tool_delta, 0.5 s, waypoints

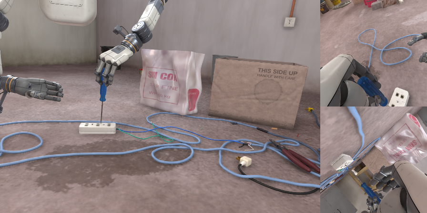R -380 207 788, 83 -3 -56, 54 28 79, 50, tips 15 14 124, 21 79 125, 4 79 125, -12 80 122, -27 82 109. L -192 135 790, -29 95 8, 54 9 84, 10, tips 10 -34 123, 21 -56 125, 6 -62 125, -13 -52 122, -28 -55 109. Camera 329, 2 26 96, 100 -7 0

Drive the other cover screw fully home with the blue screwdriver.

R500500500500500500499t500500500i500500500m500500500r500500500 L500501498531490395490t508471488i499513495m499518492r500500500l500499500
